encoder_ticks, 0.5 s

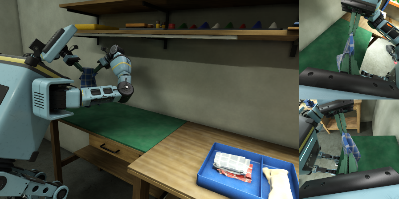R joints 118 31 -43 91 120 -95 -32, 480 -87 335, -19 74 -65, 97 24 0, 2. L joints 142 40 -74 113 113 -60 5, 449 15 335, 19 -74 -65, -97 -25 0, 2. Torso joints 324. Base. Camera -477 -1053 513, 84 47 -27, 50 -86 5
3392,2405,1560,3087,3418,964,1689,2,3666,2506,1207,3337,3330,1368,2100,2,324,0,0,2048

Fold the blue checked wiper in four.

3392,2405,1560,3086,3418,964,1688,0,3666,2506,1207,3337,3330,1368,2100,0,324,0,0,2048
